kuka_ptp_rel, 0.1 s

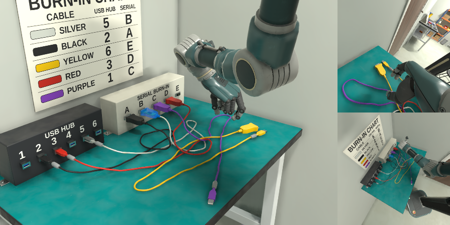R joints -5 20 67 70 -19 -107 143, 39 -602 74, -8 -22 -97, -86 51 -4, 40, tips 15 19 124, 23 75 125, 6 74 125, -10 40 66, -21 39 60. Torso joints 915. Base. Camera 260 335 486, -5 -92 -40, -100 5 0

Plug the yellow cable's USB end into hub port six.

PTP_REL {A1 0.05, A2 1.16, A3 3.79, A4 -2.97, A5 1.48, A6 -1.25, A7 0.55}
GRIP(39.9)
